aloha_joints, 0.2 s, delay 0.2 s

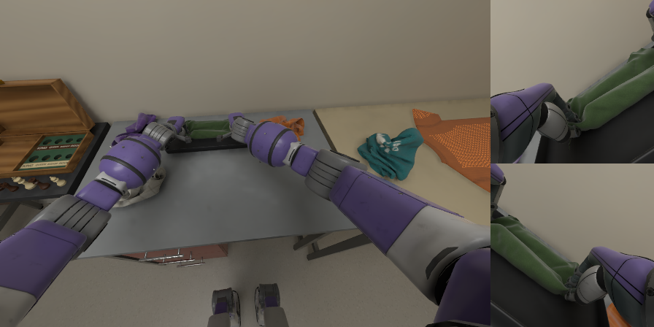R joints 73 8 -67 54 1 -41 63, 687 -3 825, 33 3 -94, 94 10 33, 0, tips 14 38 125, 22 49 125, 6 48 126, -10 43 56. L joints 61 27 -42 65 14 -34 36, 685 212 825, 33 -1 -95, -94 3 -33, 0, tips 16 -38 125, 24 -50 126, 3 -46 125, -10 -43 56. Torso joints 465. Base. Head -5 55. Camera 142 -6 1341, 57 -5 -82, -9 -100 0
[1.059, 0.466, -0.739, 1.139, 0.237, -0.596, 0.631, 0.00, 0.016, -0.038, 0.125, 0.024, -0.050, 0.126, 0.003, -0.046, 0.125, -0.010, -0.043, 0.056, 1.276, 0.131, -1.167, 0.943, 0.013, -0.707, 1.099, 0.00, 0.014, 0.038, 0.125, 0.022, 0.049, 0.125, 0.006, 0.048, 0.126, -0.010, 0.043, 0.056, 0.465, 0.000, 0.000, 0.000, -0.086, 0.958]

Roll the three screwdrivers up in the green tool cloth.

[1.043, 0.484, -0.738, 1.184, 0.247, -0.630, 0.632, 0.00, 0.017, -0.063, 0.114, 0.020, -0.036, 0.120, 0.005, -0.038, 0.119, -0.010, -0.043, 0.055, 1.266, 0.154, -1.165, 1.001, 0.038, -0.748, 1.084, 0.00, 0.018, 0.065, 0.114, 0.020, 0.036, 0.120, 0.005, 0.036, 0.119, -0.010, 0.043, 0.055, 0.465, 0.000, 0.000, 0.000, -0.086, 0.958]
